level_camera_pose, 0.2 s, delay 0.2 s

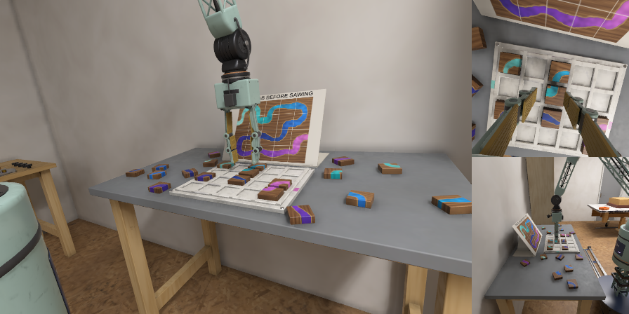R 7 201 777, 0 100 0, 88 0 -48, 66. Base. Camera 1102, -3 25 97, 99 11 0
R502550444500600500588500452066 B500500500

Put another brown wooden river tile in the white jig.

R490549461500600500592500461066
